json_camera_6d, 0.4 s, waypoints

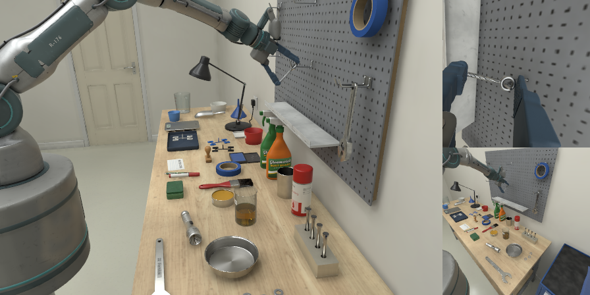R 253 -298 1126, 85 35 40, 50 -78 -38, 82. Camera 644, -3 -93 -37
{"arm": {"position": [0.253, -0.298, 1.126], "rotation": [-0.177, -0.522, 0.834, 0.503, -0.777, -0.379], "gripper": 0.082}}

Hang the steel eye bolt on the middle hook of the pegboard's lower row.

{"arm": {"position": [0.262, -0.298, 1.132], "rotation": [-0.259, -0.245, 0.934, 0.365, -0.920, -0.141], "gripper": 0.072}}
